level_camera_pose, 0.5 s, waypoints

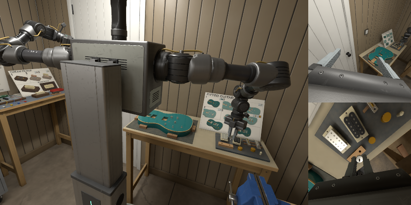R 508 472 791, 0 100 0, 60 0 -80, 19. L -518 -13 1138, 84 29 46, 40 25 -88, 110. Base. Camera 1422, 2 33 94, 100 -6 0
R627618448500600500560500420019 L371497534584529546540525412110 B500500500

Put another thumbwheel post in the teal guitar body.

R608612461500600500594500466009 L370497534
